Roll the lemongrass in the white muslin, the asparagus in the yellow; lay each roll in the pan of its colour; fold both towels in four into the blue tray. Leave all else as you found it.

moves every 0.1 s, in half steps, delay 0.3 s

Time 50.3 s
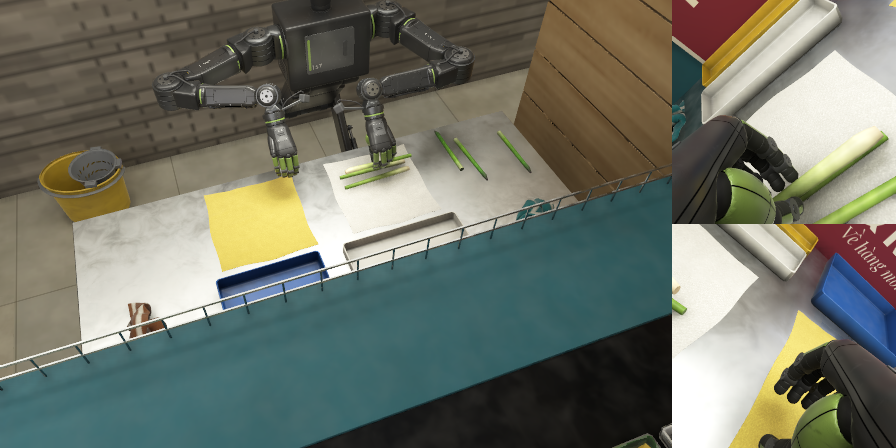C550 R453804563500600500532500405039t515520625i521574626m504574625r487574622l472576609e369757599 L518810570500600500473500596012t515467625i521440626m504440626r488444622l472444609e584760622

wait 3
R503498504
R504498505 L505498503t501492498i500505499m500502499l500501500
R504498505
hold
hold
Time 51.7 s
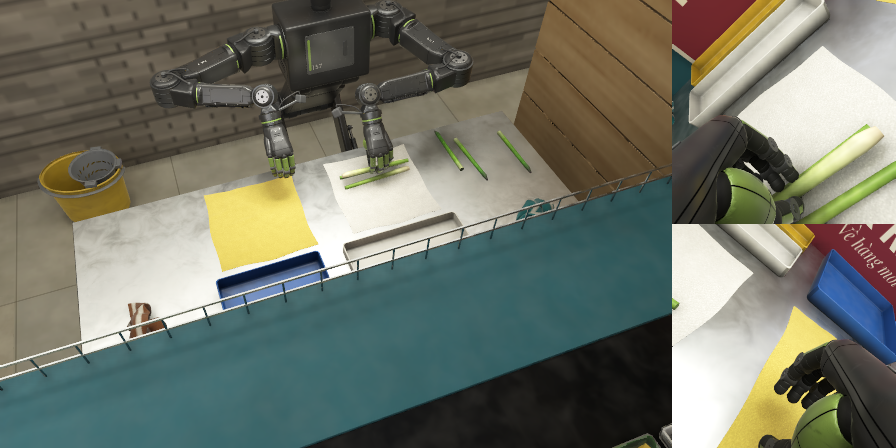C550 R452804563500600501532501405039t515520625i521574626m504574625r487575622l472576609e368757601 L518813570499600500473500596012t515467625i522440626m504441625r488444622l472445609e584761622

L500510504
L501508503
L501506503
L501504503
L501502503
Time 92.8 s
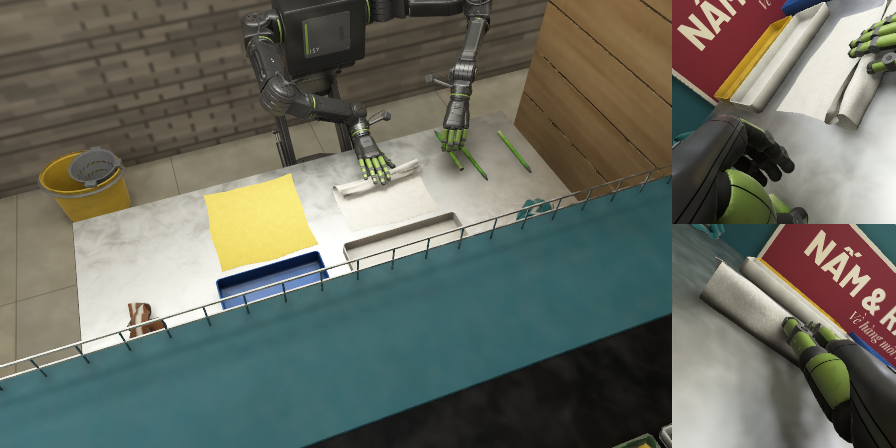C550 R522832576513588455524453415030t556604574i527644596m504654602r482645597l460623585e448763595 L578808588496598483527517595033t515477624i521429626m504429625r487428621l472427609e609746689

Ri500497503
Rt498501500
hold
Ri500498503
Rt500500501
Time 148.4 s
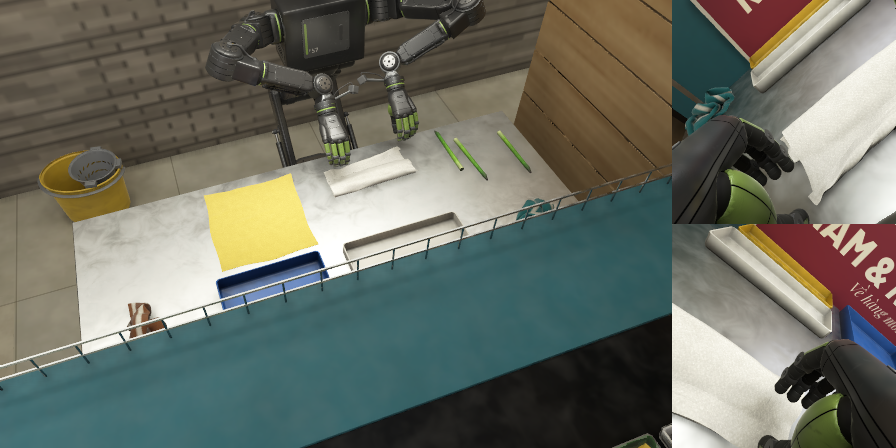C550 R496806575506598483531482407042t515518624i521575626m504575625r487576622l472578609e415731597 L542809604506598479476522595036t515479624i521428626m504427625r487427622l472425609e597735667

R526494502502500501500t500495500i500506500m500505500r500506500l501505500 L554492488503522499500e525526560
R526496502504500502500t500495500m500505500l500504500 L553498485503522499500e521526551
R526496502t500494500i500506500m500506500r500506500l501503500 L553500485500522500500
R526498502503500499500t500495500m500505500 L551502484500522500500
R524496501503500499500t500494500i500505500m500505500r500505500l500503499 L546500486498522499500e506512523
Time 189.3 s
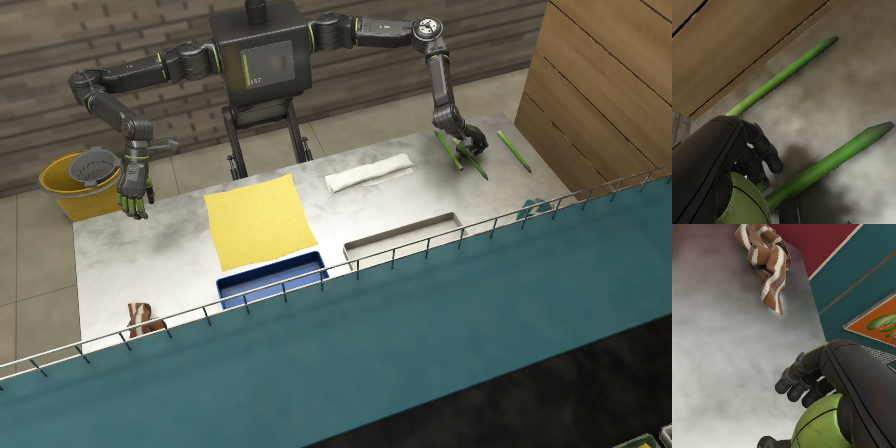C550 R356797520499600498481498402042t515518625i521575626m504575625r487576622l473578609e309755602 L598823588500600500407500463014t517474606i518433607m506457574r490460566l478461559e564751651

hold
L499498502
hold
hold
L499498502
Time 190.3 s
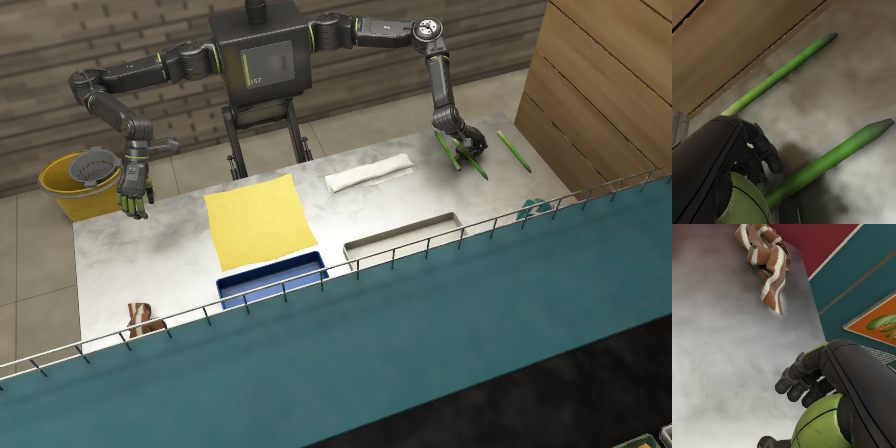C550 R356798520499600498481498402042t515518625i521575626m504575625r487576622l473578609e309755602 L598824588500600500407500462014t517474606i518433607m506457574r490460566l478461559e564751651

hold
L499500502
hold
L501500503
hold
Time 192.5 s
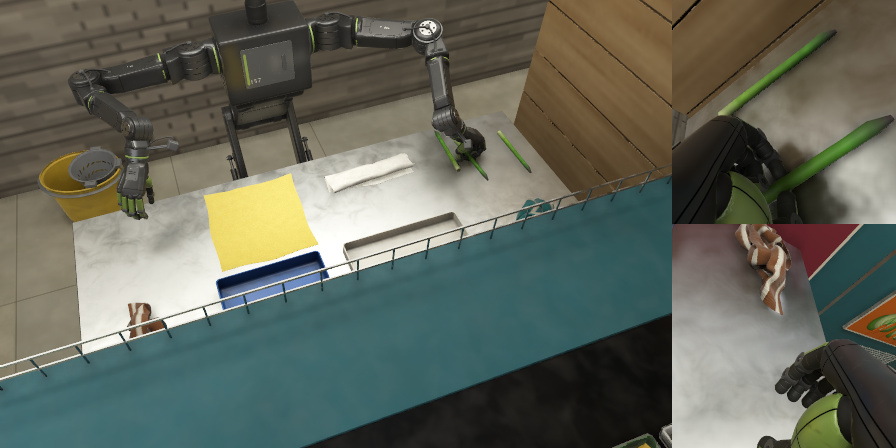C550 R356798520499600498481498402042t515518625i521575626m504575625r487576622l473578609e309755602 L598825588500600500407500462004t518467606i518441607m506456570r490460562l479461556e564752651

Lm500499498r499499499l500499498
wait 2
L499496502r500499499
L499492502
L499488502
L499484502
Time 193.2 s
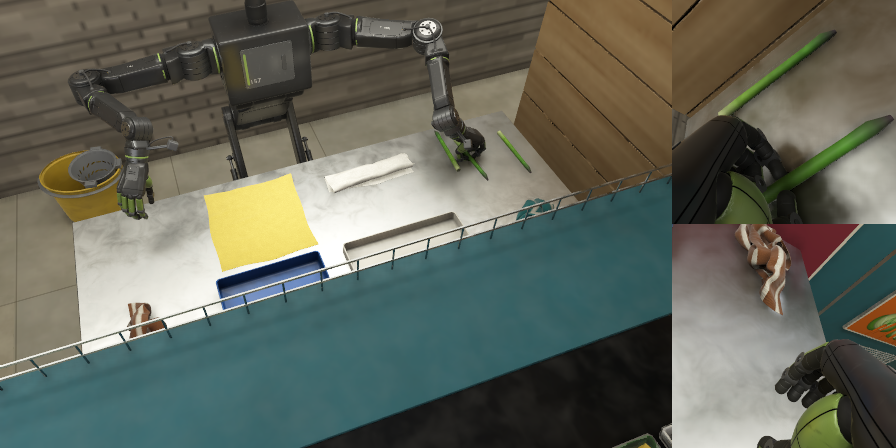C550 R356798520499600498481498402042t515518625i521575626m504575625r487576622l473578609e309755602 L598825588500600500407500463004t518467606i518441607m507455565r490459558l479459552e564752651

L499480502
L499480502
L499480502
L501482503
L501482503
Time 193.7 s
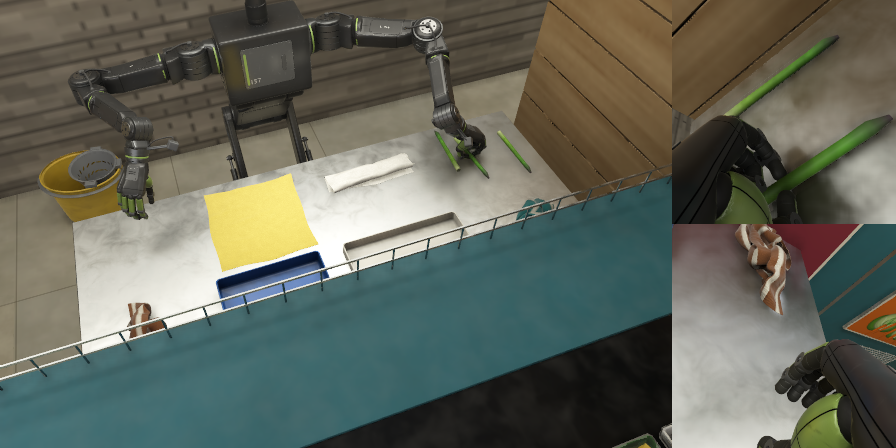C550 R356798520499600498481498402042t515518625i521575626m504575625r487576622l473578609e309755602 L598822588500600500407500463004t518467606i518441608m507455565r490458558l479459552e564751651

L499482502
L499484502
L499488502
hold
hold
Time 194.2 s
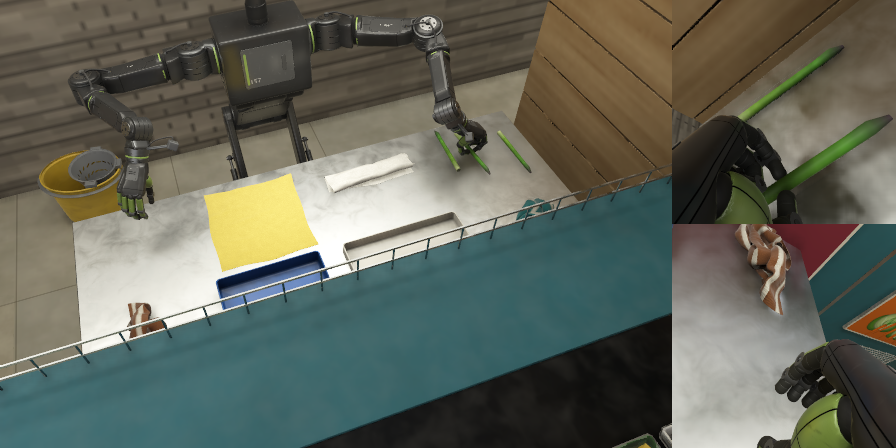C550 R356798520499600498481498402042t515518625i521575626m504575625r487576622l473578609e309755602 L598818588500600500407500463004t518467606i518441608m507455565r490458558l479459552e564749652

hold
L490486497500504500500
L478476491500510500500
L462470482500514500500
L450470479499518502500
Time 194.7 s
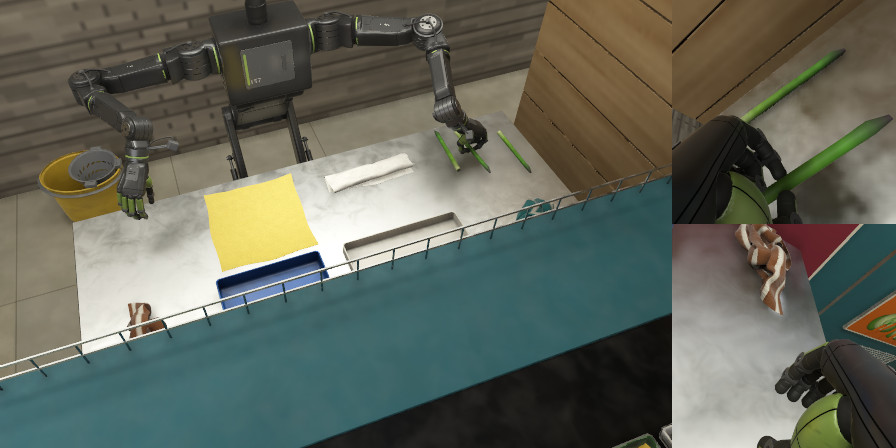C550 R356798520499600498481498402042t515518625i521575626m504575625r487576622l473578609e309755602 L597816588500600500407500464004t518467606i518441608m507455565r490458558l479459552e564749653

L436478476499522502500
L424486476500526500500t499499499i501505497r500499499
L418490475500526500500
L420492476500526500500
L419496478500526500500e493486478
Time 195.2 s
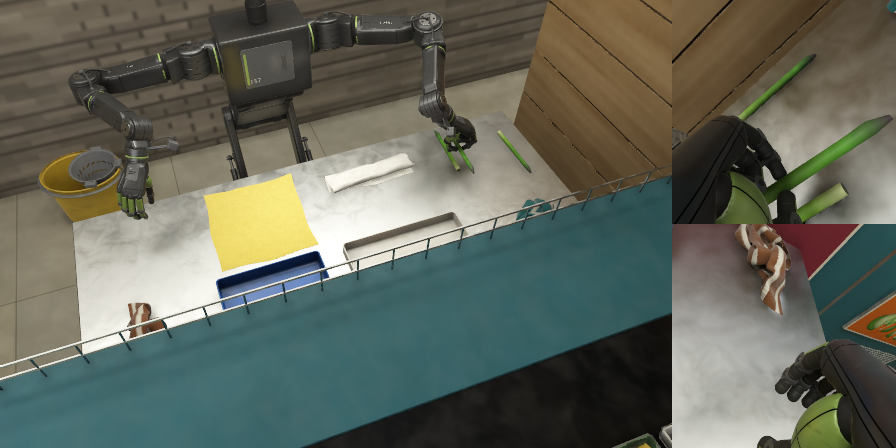C550 R356798520499600498481498402042t515518625i521575626m504575625r487576622l473578609e309755602 L582810582500600500402500481004t518467606i518441608m507455565r490458557l479459552e564747652

L421498479500524500500t500498499i500503499
L419496478499524502500
L420496476499526502500
L422496477500526500500
L421496479500526500500
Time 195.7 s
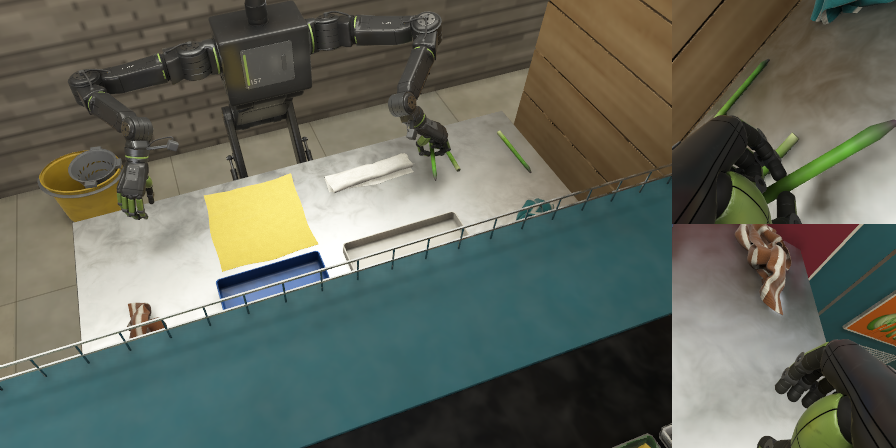C550 R356798520499600498481498402042t515518625i521575626m504575625r487576622l473578609e309755602 L563809576501600500400501502004t517467607i518442607m507455565r490458557l479459552e563744648

L421496479499524502500
L421496479499524502500
L422494477500526500500
L422496477500526500500e475486453
L422496477499524502500
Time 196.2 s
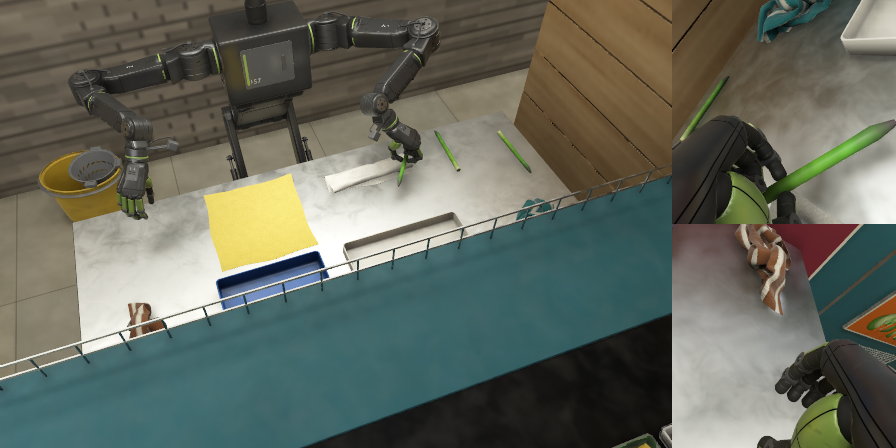C550 R356798520499600498481498402042t515518625i521575626m504575625r487576622l473578609e309755602 L541809569500600500403500526004t517467607i518442607m507455565r490458557l479459552e559743639

L421496479499524502500
L418498480500526500500
L420496481500526500500
L423498480499524502500
L422498482499522502500
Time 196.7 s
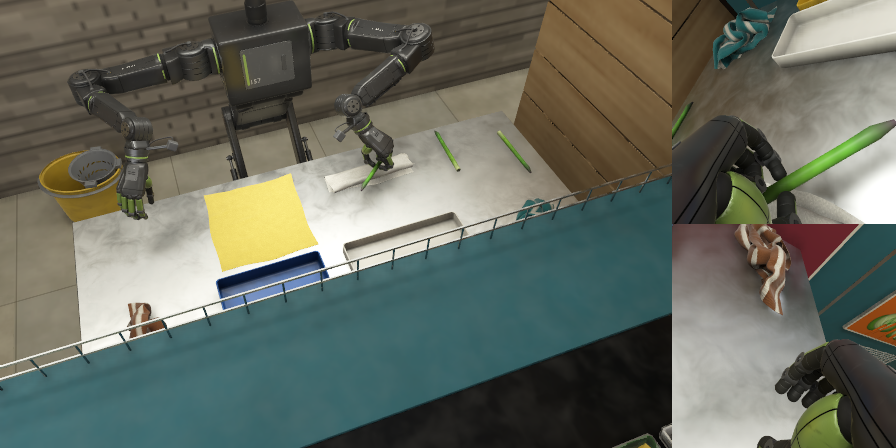C550 R356798520499600498481498402042t515518625i521575626m504575625r487576622l473578609e309755602 L519808563500600500412500548004t517467607i518442607m507455565r490458557l479459552e553741626

L419500483500522500500
L421500483500522500500
L421500483499520502500
L420500485499520502500
L419502487500520500500
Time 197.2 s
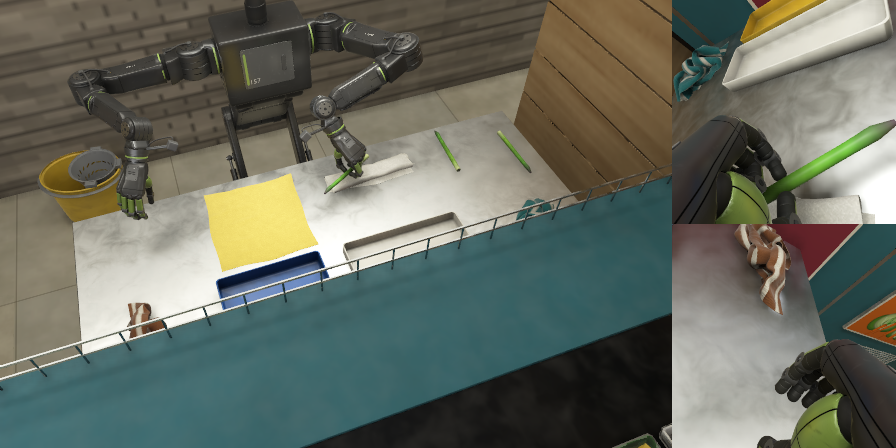C550 R356798520499600498481498402042t515518625i521575626m504575625r487576622l473578609e309755602 L497808557501600500425500566004t517467607i518442607m507455565r490458557l479459552e543740613

L421502488500520500500t500497498i500503500
L421502488499520502500
L421504488499518502500
L421504488500518500500t501496498i501504499
L418504489500518500500
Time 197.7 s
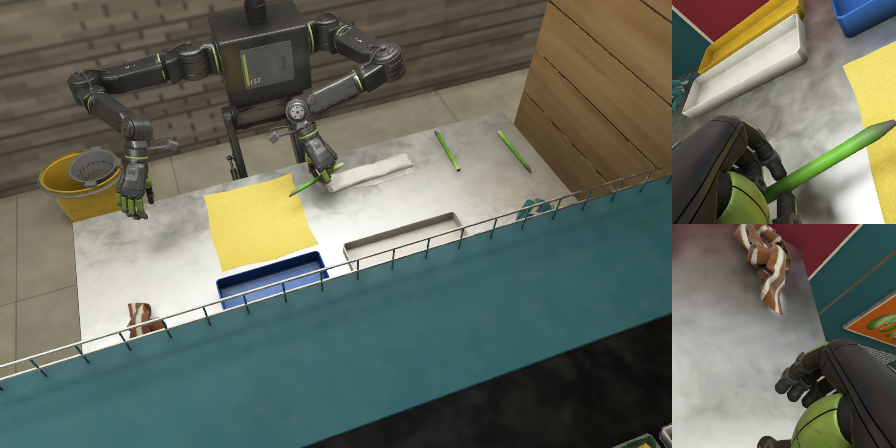C550 R356798520499600498481498402042t515518625i521575626m504575625r487576622l473578609e309755602 L475809553500600500438500579004t517467607i518442608m507455565r490458557l479459552e529741602

L417502491499518502500
L420502490497518501500
L420504490497518501500
L420506490500518500500e438516481
L421508491500518500500e444544482
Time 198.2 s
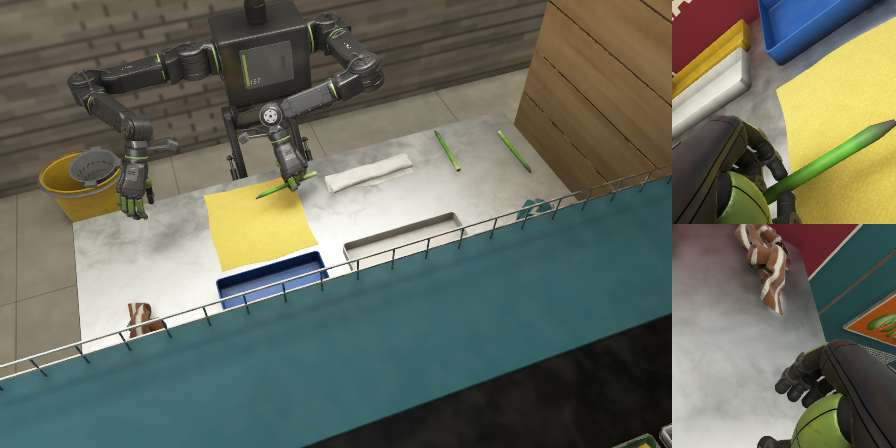C550 R356798520499600498481498402042t515518625i521575626m504575625r487576622l473578609e309755602 L452811549500600500452500588003t517467606i519442608m507455565r490458557l479459552e514743594

L428512492499516502500e449560485
L453522496499510502500e469562491
L475530500e481556497
L489530503e491544500
L495522504e493534501
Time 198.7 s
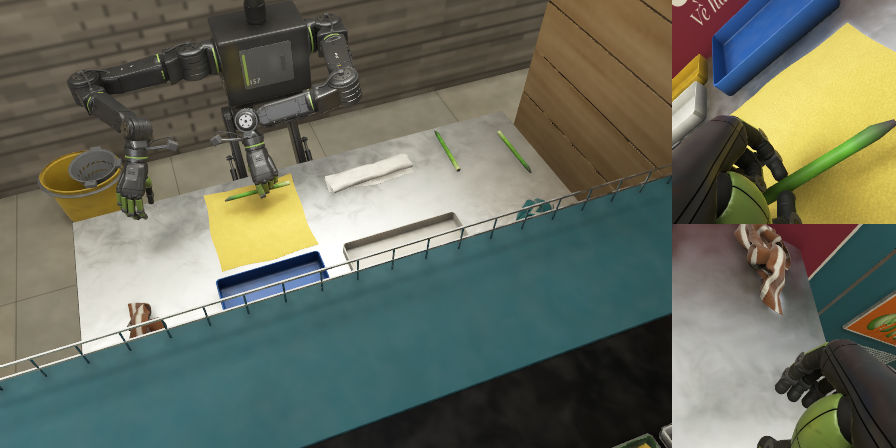C550 R356798520499600498481498402042t515519625i521575626m504575625r487576622l473578609e309755602 L431814546500600500467500594003t518467606i519442608m507455565r490458557l479459552e499751589

L501510503e497518501
Le496508500
hold
hold
L501498503500502500500
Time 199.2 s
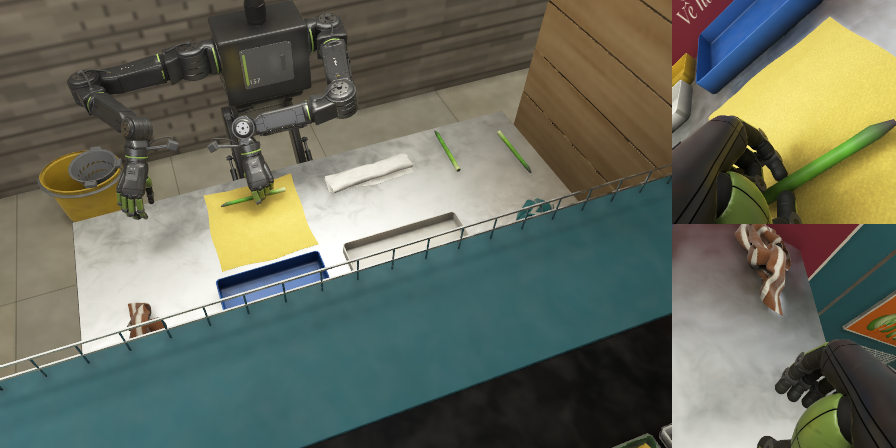C550 R356798520499600498481498402042t515518625i521575626m504575625r487576622l473578609e309755602 L429820546500600500467500595003t518467606i519442608m507455565r490458557l479459552e496761589

hold
hold
L501500503e497512501
L499506502e493520501
L498510504e496526503
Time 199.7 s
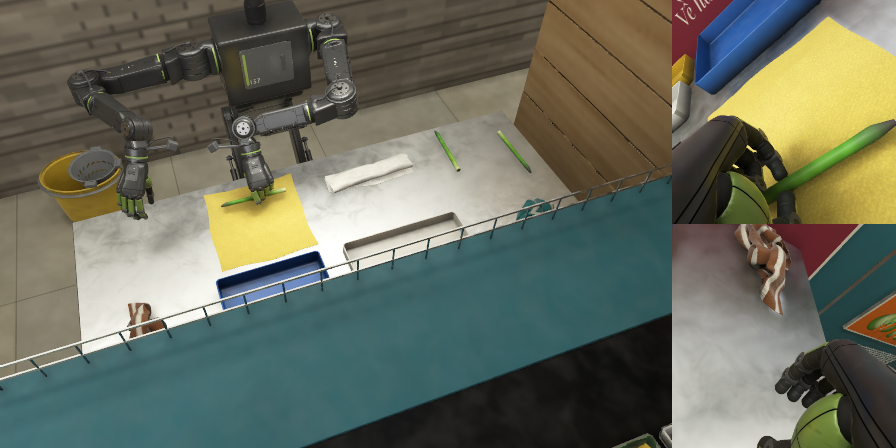C550 R356798520499600498481498402042t515518625i521575626m504575625r487576622l473578609e309755602 L429820546500600500468500595003t518467606i519442608m507455565r490458557l479459552e496762589

L496512503e492528503
L498512504e492526503
L498510504e492522503
L498508504e492520503
Li500505497e496516503
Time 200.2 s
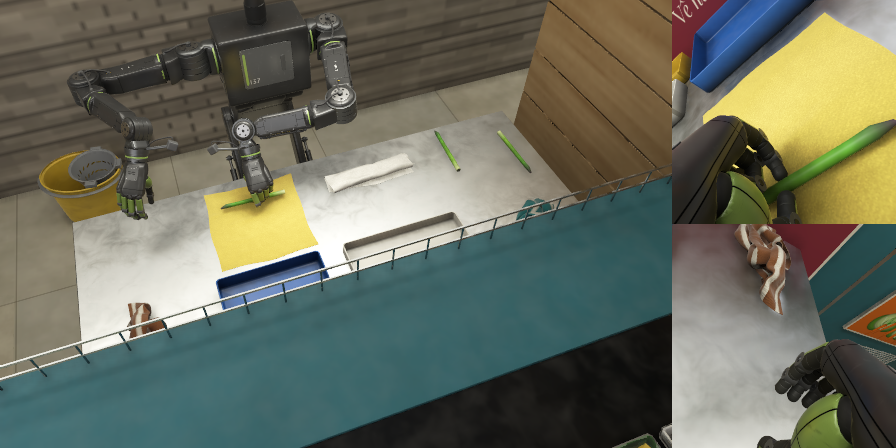C550 R356798520499600498481498402042t515518625i521575626m504575625r487576622l473578609e309755602 L428823546500600500468500595003t518467606i519442608m507455565r490458557l479459552e496768589

L501500503
hold
hold
hold
Lt500497499i501503499
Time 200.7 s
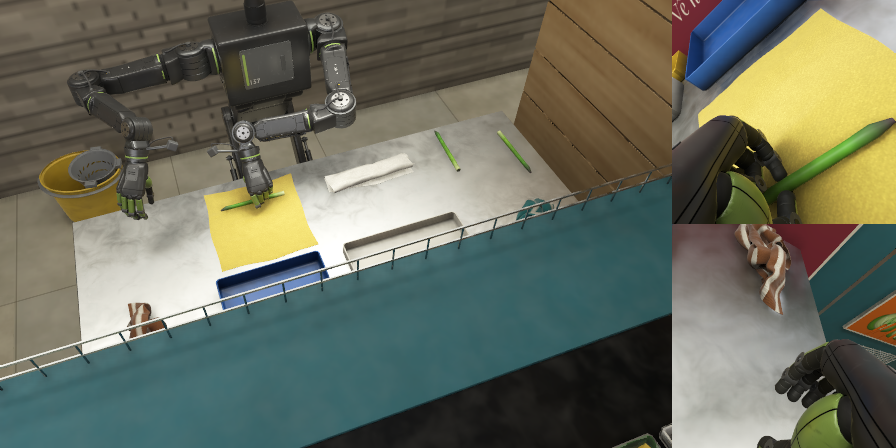C550 R356798520499600498481498402042t515518625i521575626m504575625r487576622l473578609e309755602 L428824546500600500468500595003t518467606i518442608m507455565r490458557l479459552e495771590

Lt500499500i500501500
Lt500501500i500499500
Lt500503500i499497499
Lt500505500i499495499
Lt500507501i499493500m500501504r500500503l500502502
Lt500502499i499495500m500500506r500500504l500502505
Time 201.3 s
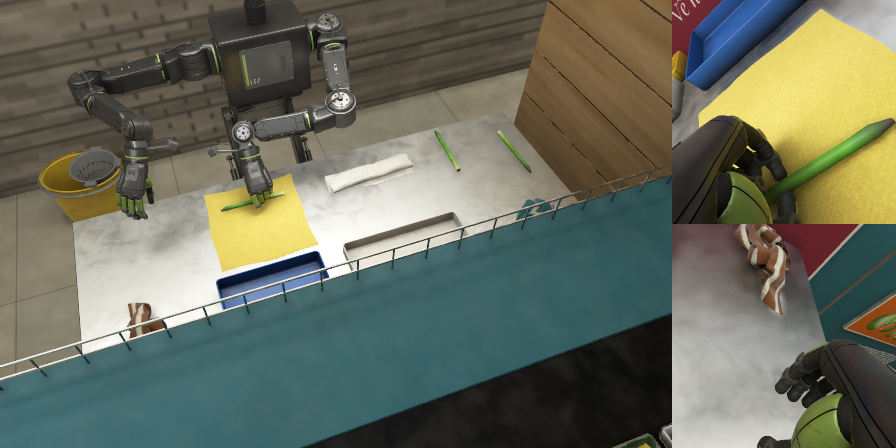C550 R356798520499600498481498402042t515518625i521575626m504575625r487576622l473578609e309755602 L428824546500600500468500595005t518467607i518441608m507455565r490458557l479459552e495771590

Lt500500499m500500506r500501503
Lm500500505r500500502
Lr500502504l501500502
hold
Lm500500501r500501503l501500502
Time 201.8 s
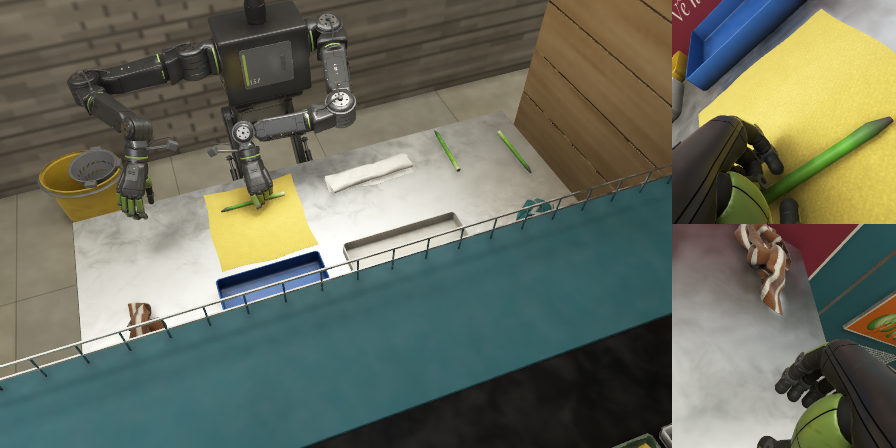C550 R356798520499600498481498402042t515518625i521575626m504575625r487576622l473578609e309755602 L428824546500600500468500595013t518473606i517434608m507456571r490458561l478461556e495771590

Lr500500502
L501496503l500500501
L501486503
L503472504
L509458505500498500500
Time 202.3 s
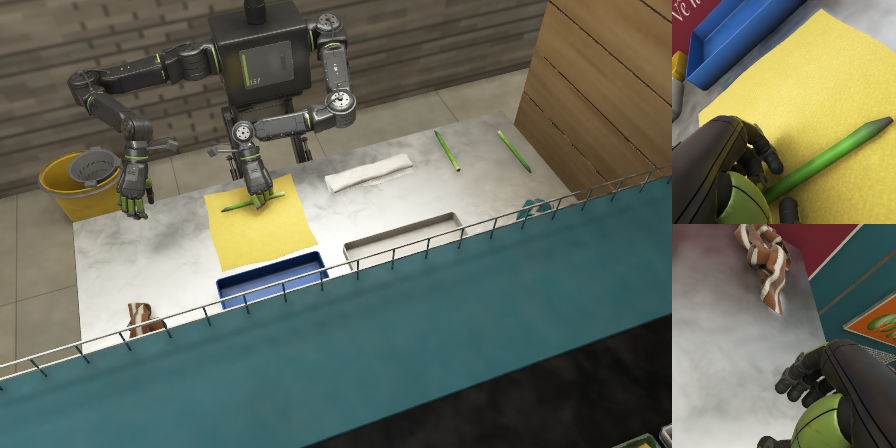C550 R356798520499600498481498402042t515518625i521575626m504575625r487576622l473578609e309755602 L428824546500600500468500595013t518473606i517434608m507456574r490460565l479461559e495771590

L521454507500494500500
L548462512500488500500
L575476521500484500500e553482507
L591484525500480500500e566472512
L594488524500478500500e564472515
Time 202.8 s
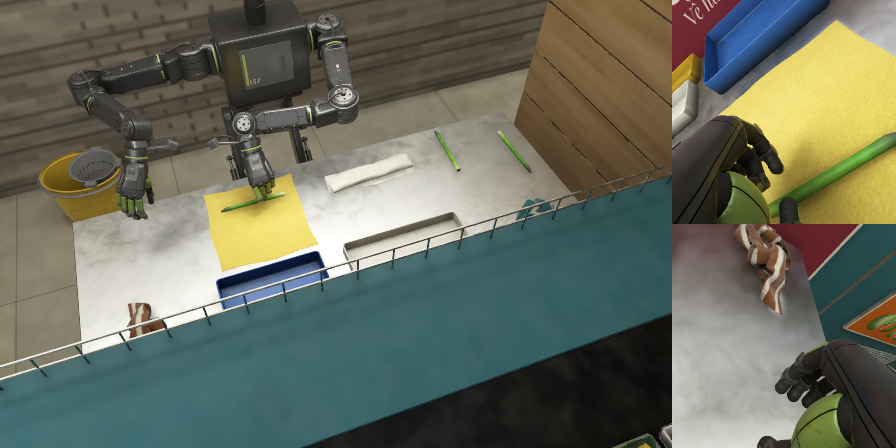C550 R356798520499600498481498402042t515518625i521575626m504575625r487576622l473578609e309755602 L431816547500600500465500594013t518473606i517434608m507456574r490460566l479461559e497767589

L591490525500478500500e567462519
L591490525501478498500
L591488525501478498500e563468526
Re501498498 L591488525500478500500e561464530
L594490524500478500500
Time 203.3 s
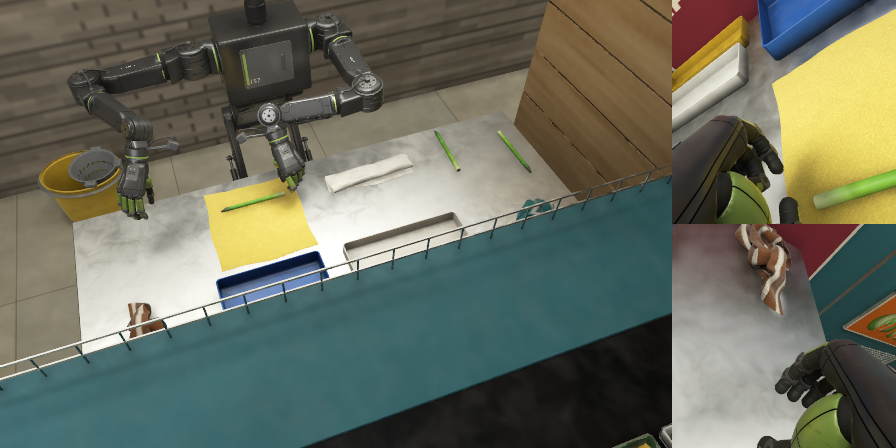C550 R356798520499600498481498402042t515518625i521575626m504575625r487576622l473578609e309755602 L457812553500600499446501584013t518473606i517433608m507456574r490460566l479461559e518758595

L593490526502478501500
L591490525503478499500
L590490527501478498500e556470545
L589492528500478500500e551466549
L589492528500476500500
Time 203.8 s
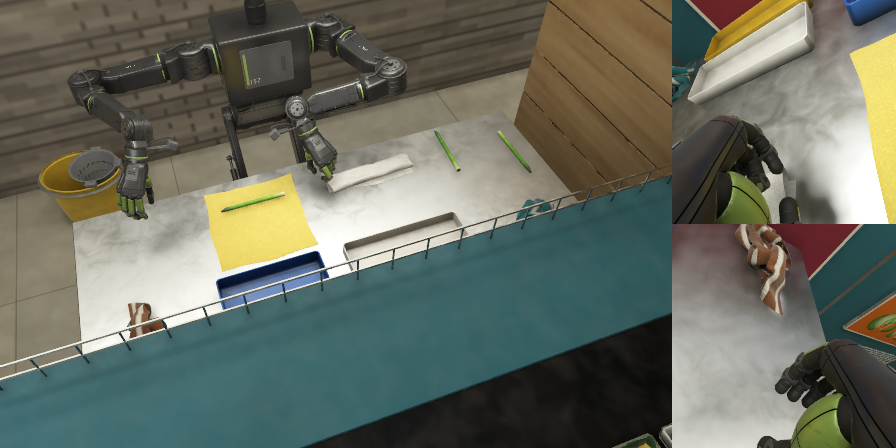C550 R356798520499600498481498402042t515518625i521575626m504575625r487576622l473578609e309755602 L479810559499600500432500573013t518473606i517433608m507456574r490460566l479461559e533753603

L590496531500476500500
L590492531500474500500
L589496533501474498500
L589498533501474498500
L588498535500474500500
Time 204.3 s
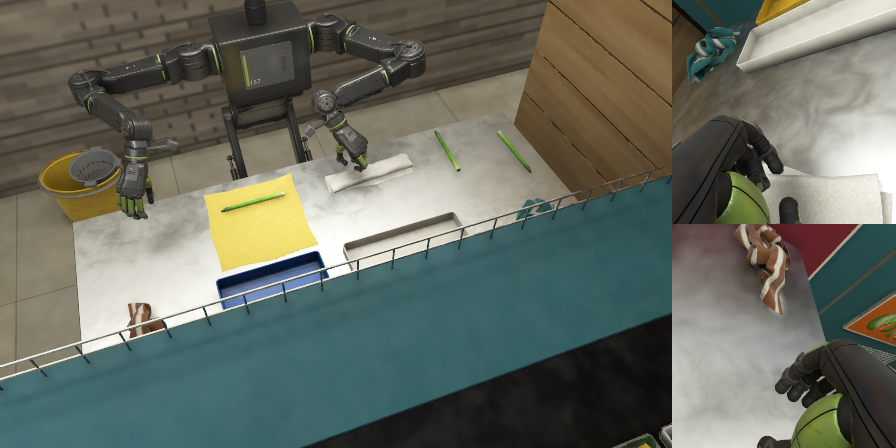C550 R356798520499600498481498402042t515518625i521575626m504575625r487576622l473578609e309755602 L504809566499600499417500556013t518473606i517433608m507456574r490460566l479461559e548749617

L587500536500474500500
L589500537501472498500
L589502537501472498500
L586502538500472500500
L586502538500472500500
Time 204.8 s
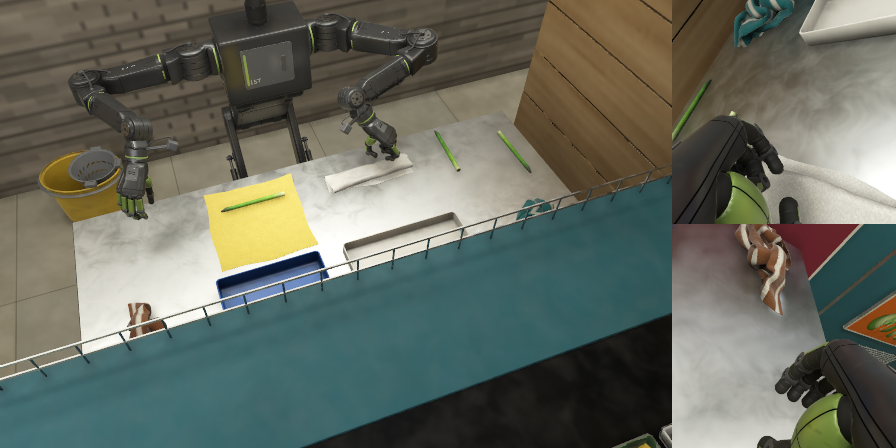C550 R356798520499600498481498402042t515518625i521575626m504575625r487576622l473578609e309755602 L527808575500600500406500534013t518473606i517433608m507456574r490460566l479461559e558750634

L588500539500472500500
L586500538501472498500e513500557
L586502538501472498500e507500547
L587502536498472499500e505500546
L586502538498472499500e505508543
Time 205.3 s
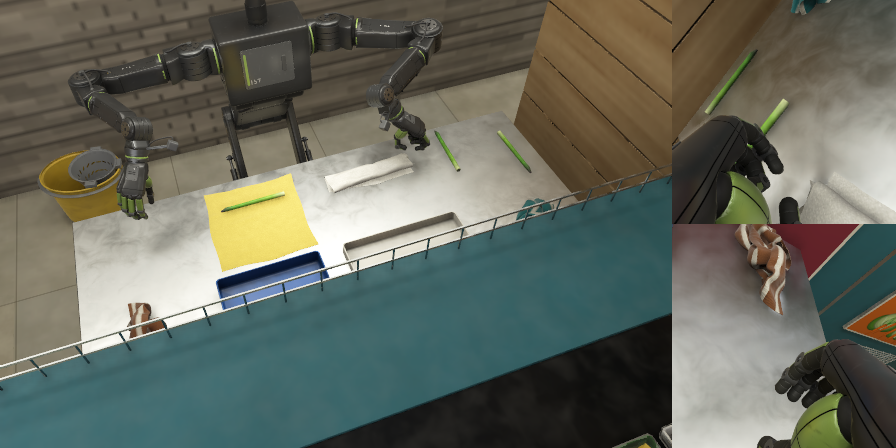C550 R356798520499600498481498402042t515518625i521575626m504575625r487576622l473578609e309755602 L551809584499600500400499509013t518473606i517433608m507456574r490460566l479461559e564752651

L584500537500472500500e503506538
L575514534500476500500
L560524527501480498500
L538532518501488498500
L518534509
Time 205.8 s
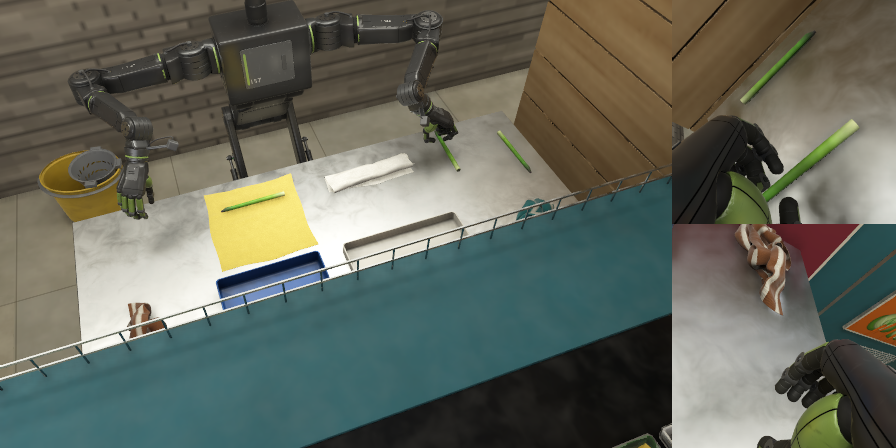C550 R356798520499600498481498402042t515518625i521575626m504575625r487576622l473578609e309755602 L576811595499600500402499481013t518473606i517433608m507456574r490460566l479461559e566753665

L504522505
L499506502
hold
hold
hold
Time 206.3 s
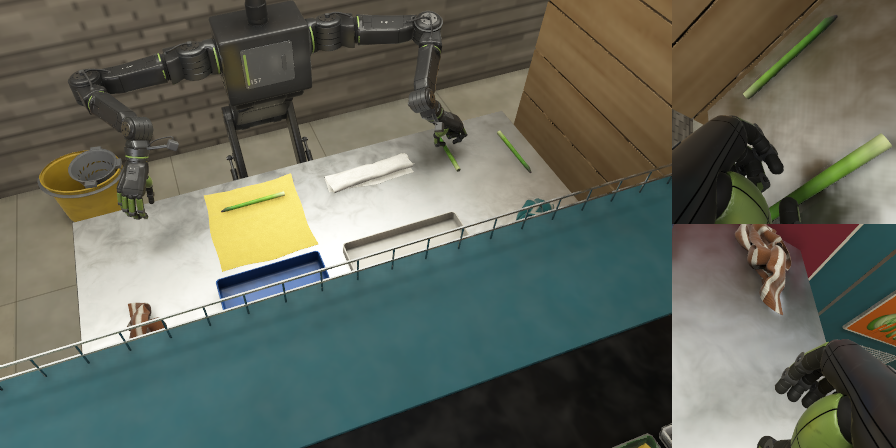C550 R356797520499600498481498402042t515518625i521575626m504575625r487576622l473578609e309755602 L581818597500600500403500476013t518473606i517433608m507456574r490460566l479461559e566755666

hold
L498498499
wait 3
L501512503500498500500
L501524503
L499530502500496500500
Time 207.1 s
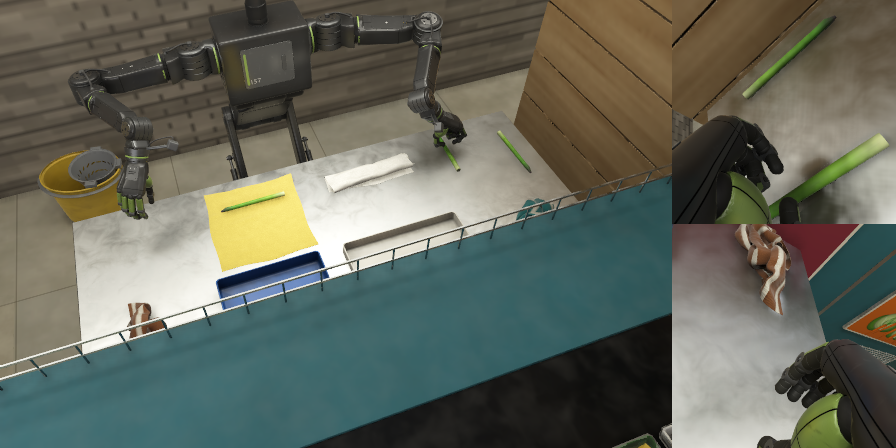C550 R356798520499600498481498402042t515518625i521575626m504575625r487576622l473578609e309755602 L581818597500600500403500476013t518473606i517433608m507456574r490460566l479461559e566755665

L499528502
L501516503498498499500
hold
hold
L499498502
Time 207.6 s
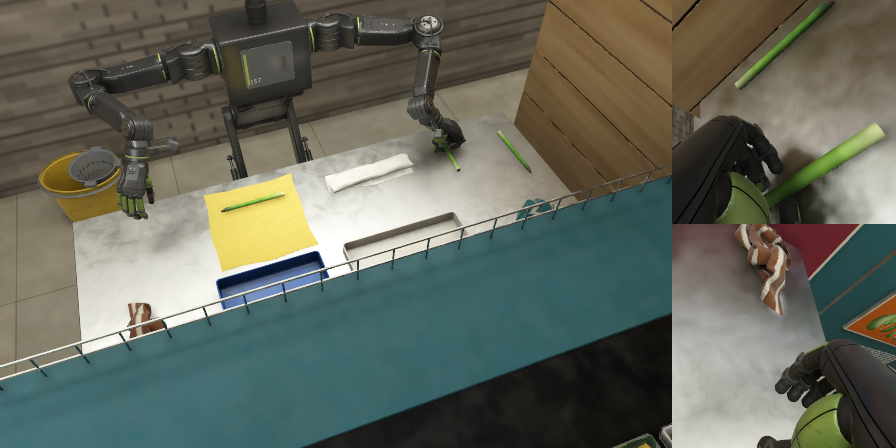C550 R356798520499600498481498402042t515518625i521575626m504575625r487576622l473578609e309755602 L581824597500600500404500473013t518473606i517433608m507456574r490460566l479461559e566756664

hold
hold
L499500502
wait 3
L500500500
hold
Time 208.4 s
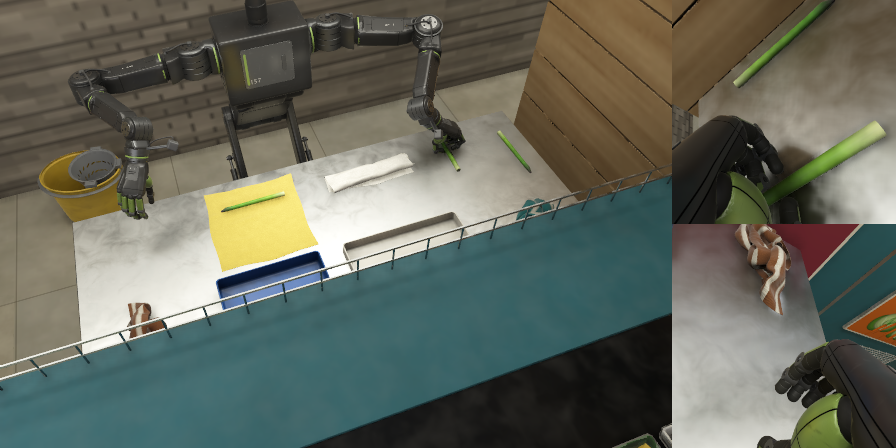C550 R356797520499600498481498402042t515518625i521575626m504575625r487576622l473578609e309755602 L581825597500600500404500473013t518473606i517433608m507456574r490460566l479461559e566756664

L501502503
L501500503
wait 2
Lt500495500i501505500
hold
Li501505500
Lt500498500i500505500
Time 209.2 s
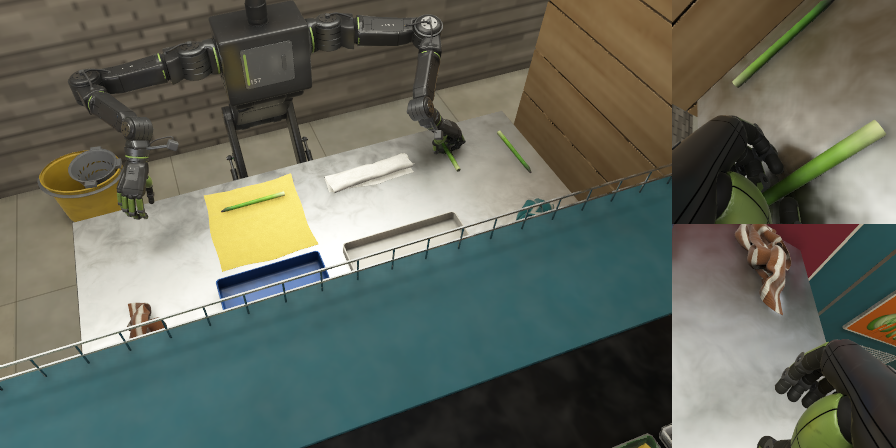C550 R356797520499600498481498402042t515518625i521575626m504575625r487576622l473578609e309755602 L581825597500600500404500473013t518473606i517433608m507456574r490460566l479461559e566756664

Li500505500
Lt500502500i500501500
L499500502t500499498i500502498m500500499r500500499l500499499
Lt500498498m500500497r500500497l501500497
Lt501496498i501504498l501500497
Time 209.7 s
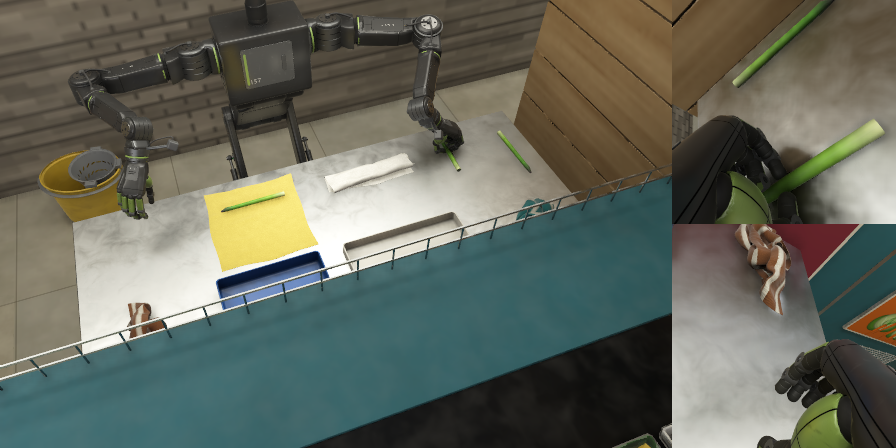C550 R356797520499600498481498402042t515518625i521575626m504575625r487576622l473578609e309755602 L581825597500600500404500473005t517468607i518440608m507456574r490460566l479461559e566756664

L499500502t500497499m500500497r500500497l501500497
L499502502m500500497r500500497
Lm500500497r500500497l500500498
Lm500500497r500500497l500499498
Lm500500497r500499498
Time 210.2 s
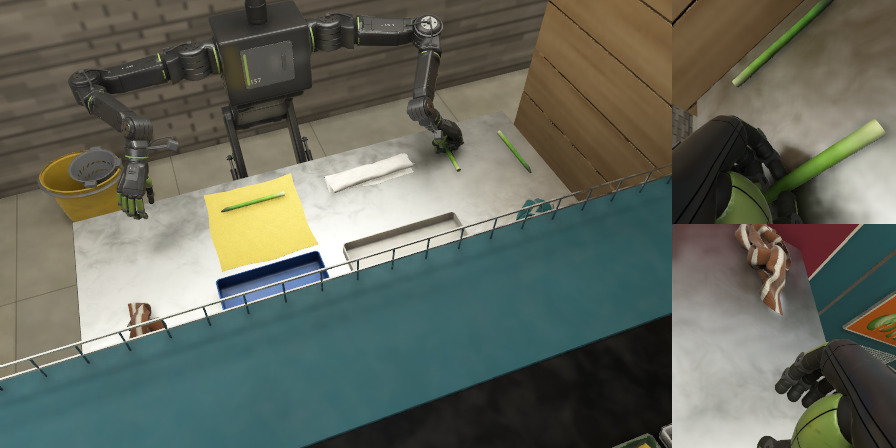C550 R356797520499600498481498402042t515518625i521575626m504575625r487576622l473578609e309755602 L581825597500600500404500473004t518467605i519441607m507456571r490460563l479461556e566756664

hold
Lm500499498r499499499l500499499
hold
hold
L500496500t500499500r500499499
L500494500
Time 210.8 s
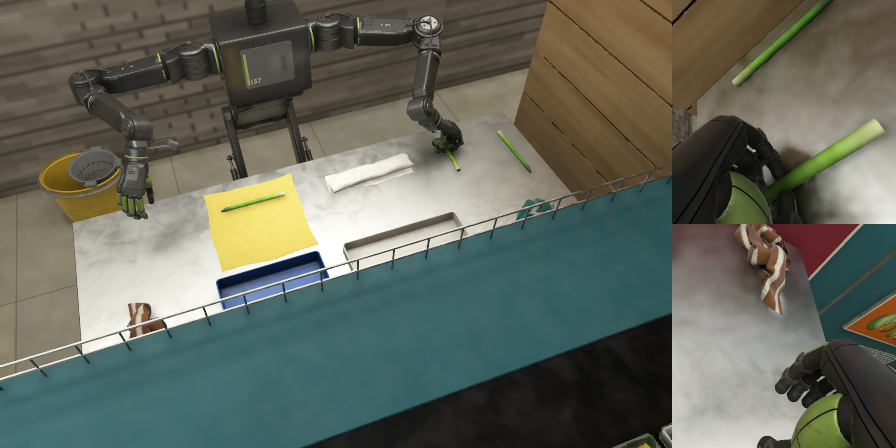C550 R356798520499600498481498402042t515518625i521575626m504575625r487576622l473578609e309755602 L581825597500600500404500473003t518466605i519441607m507455565r490459558l479459553e566756664

L502490501
L502484501
L499480502
L497478501
L496474498500502500500
L493470496500504500500
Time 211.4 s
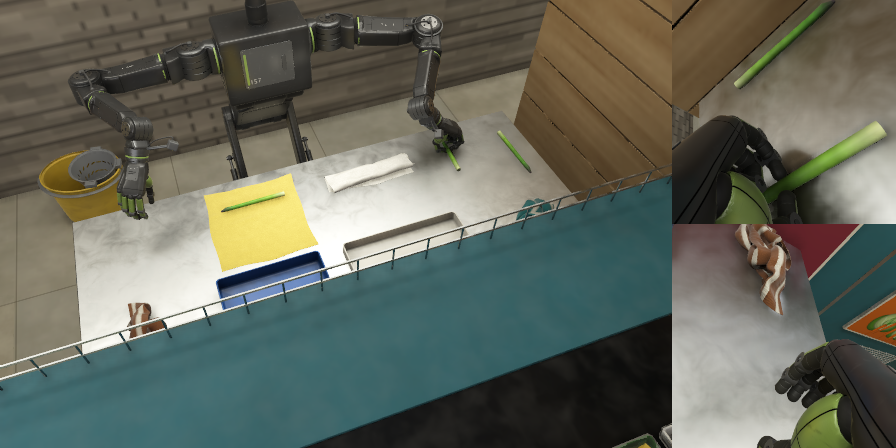C550 R356797520499600498481498402042t515518625i521575626m504575625r487576622l473578609e309755602 L581823597500600500404500473004t518467606i519441607m507455565r490458558l479459552e566756664

L485466490500508500500
L474464484502514501500
L461466480502518501500
L449472476500520500500
L440480473500522500500
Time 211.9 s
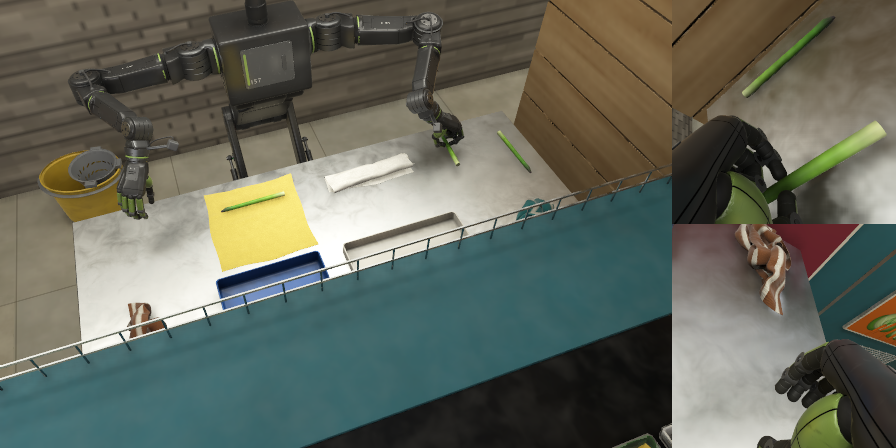C550 R356797520499600498481498402042t515518625i521575626m504575625r487576622l473578609e309755602 L579817595500600500403500476004t518467606i519441607m507455565r490458558l479459552e566755665

L433486469500524500500
L425492470499524502500
L421496470499526502500
L419496469500526500500e494490456
L420496467500526500500e490488450
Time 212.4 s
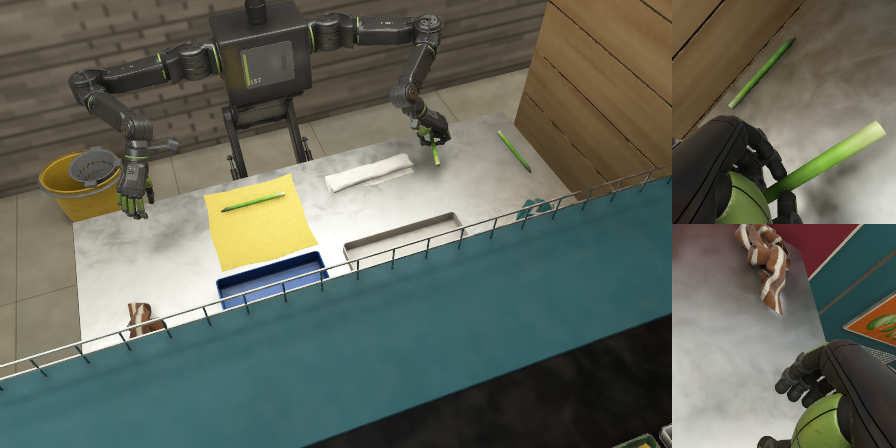C550 R356797520499600498481498402042t515518625i521575626m504575625r487576622l473578609e309755602 L565810588500600500400500496004t518467606i519441607m507455565r490458558l479459552e565753659

L420494467499526502500
L421496470499526502500
L421494470500526500500
L421496470500526500500
L419496469499528502500
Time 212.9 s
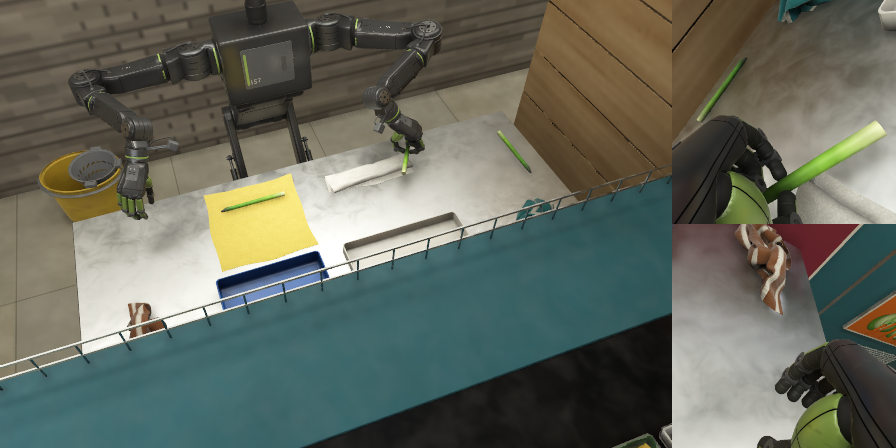C550 R356798520499600498481498402042t515518625i521575626m504575625r487576622l473578609e309755602 L544810580500600500402500520004t518467606i519441607m507455565r490458558l479459552e563751647

L421496470499526502500
L421496470500526500500
L421496470500526500500
L422498473499524502500e463492445
L420498472499524502500
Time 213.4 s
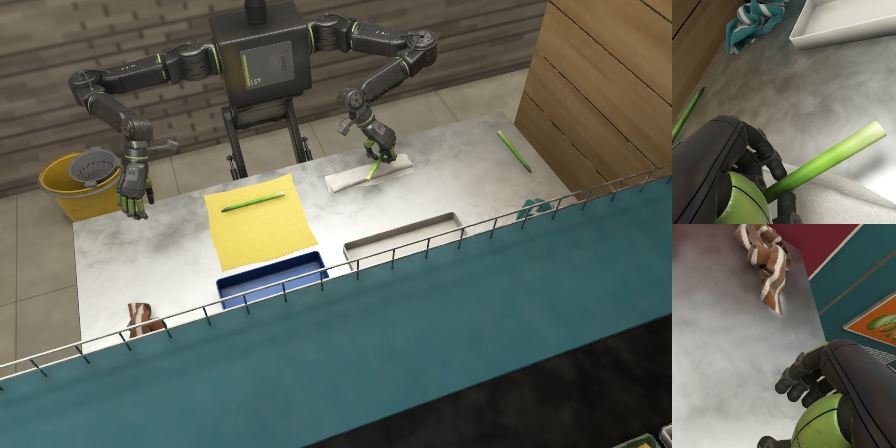C550 R356798520499600498481498402042t515518625i521575626m504575625r487576622l473578609e309755602 L520809570500600500411500545004t518467606i519441607m507455565r490458558l479459552e555750628

L420498472499522502500
L421500474499522502500
L420500476500522500500
L420500476500522500500t500498498i500503499
L420502476499520502500
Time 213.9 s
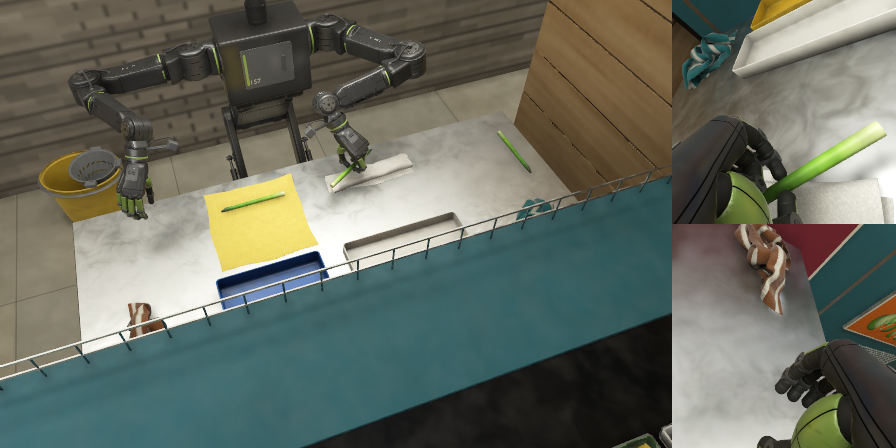C550 R356798520499600498481498402042t515518625i521575626m504575625r487576622l473578609e309755602 L498809562500600500423499564004t518467606i519441607m507455565r490458558l479459552e544749613

L420502476499520502500
L419502478499520502500t500497499i501504499
L417502477498520499500
L419504478498518499500
L419504478499518502500
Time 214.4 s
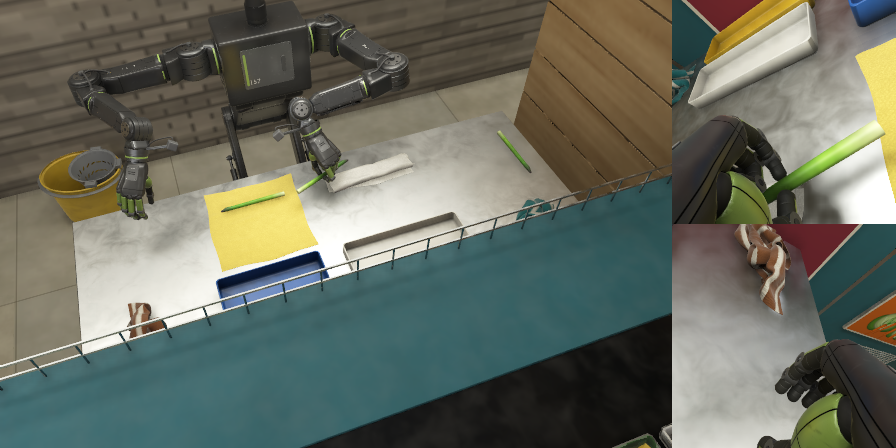C550 R356798520499600498481498402042t515518625i521575626m504575625r487576622l473578609e309755602 L478810555500600501435499576004t518466606i518441608m507455565r490458558l479459552e533750603

L418504480499518502500
L420504481499518502500
L418504480500518500500
L419502478499518502500e436522480
L419504478497518501500e438544486
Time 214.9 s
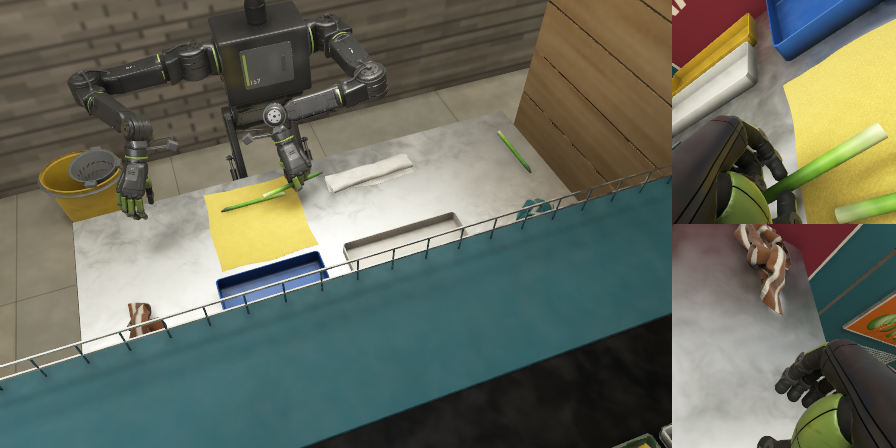C550 R356798520499600498481498402042t515518625i521575626m504575625r487576622l473578609e309755602 L455811549500600501450499586004t518467606i519442608m507455565r490458558l479459552e516751594

L424508481497518501500e440554489
L443518488500512500500e449546494
L465524493499506502500
L480528499499504502500
L493520501e488522501
